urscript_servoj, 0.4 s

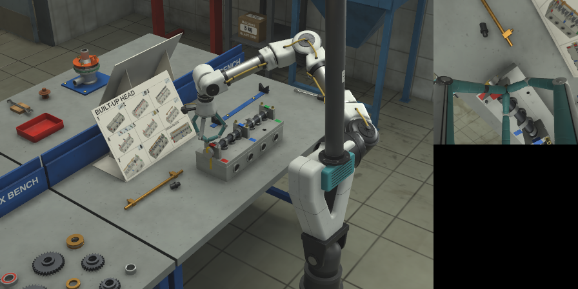R joints 126 27 -122 98 115 -71 121, 622 -110 118, 0 0 -100, 47 -88 0, 4, tips 0 -6 165, 8 5 167, -8 5 167. Torso joints 282. Base. Camera -750 1268 1388, 58 -61 -54, -73 -69 -2
servoj([2.1922, 0.4717, -2.1263, 1.7183, 2.0081, -1.2439, 2.1191])
rq_move(250)
set_thumb([0.000, -0.006, 0.165])
set_index([0.008, 0.005, 0.167])
set_middle([-0.008, 0.005, 0.167])
set_torso([0.282])
set_base([0.000, 0.000, 0.0000])

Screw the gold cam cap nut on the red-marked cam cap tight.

servoj([2.2088, 0.4603, -2.1516, 1.7157, 2.0230, -1.2270, 2.3144])
rq_move(224)
set_thumb([0.000, 0.008, 0.159])
set_index([-0.020, -0.009, 0.143])
set_middle([0.021, -0.008, 0.143])
